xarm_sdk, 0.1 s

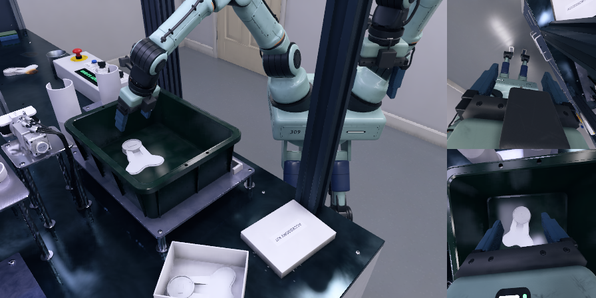R 215 -613 172, -25 -36 -90, -79 61 -3, 80. L 297 -18 296, 0 0 -100, 0 -100 0, 94. Camera 1037 -353 679, -80 -1 -60, -1 100 -1
right.set_servo_cartesian([214.7, -613.2, 171.8, -178.4, -26.0, -128.1])
right.set_gripper_position(724)
left.set_servo_cartesian([296.6, -17.6, 295.8, 180.0, 0.0, 0.0])
left.set_gripper_position(850)

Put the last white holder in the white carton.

right.set_servo_cartesian([214.1, -622.5, 118.7, -179.7, -27.0, -130.6])
left.set_servo_cartesian([296.8, -17.6, 295.7, 180.0, 0.0, 0.0])
